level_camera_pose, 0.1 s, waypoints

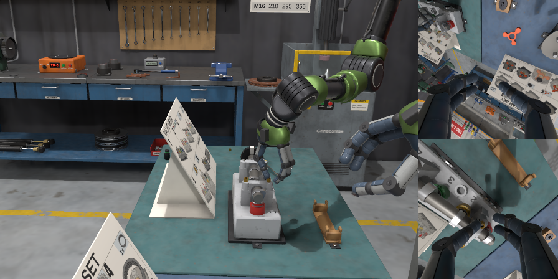R 173 420 969, 6 100 -6, 72 -8 -68, 21, tips 0 -22 147, 12 17 146, -12 17 147. L 217 227 534, -60 72 36, -4 42 -91, 36, tips 0 27 145, 12 -26 146, -12 -26 146. Base. Camera 585, 0 32 95, 100 -1 0
R543605492506600494572492432021t500500500i500500500m500500500 L554557384440572536496542409036t500500500i500500500m500500500 B500500500

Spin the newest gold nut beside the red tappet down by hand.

R544605494507600495579491439014t500509498 L554557383440572536496542409035t500499499
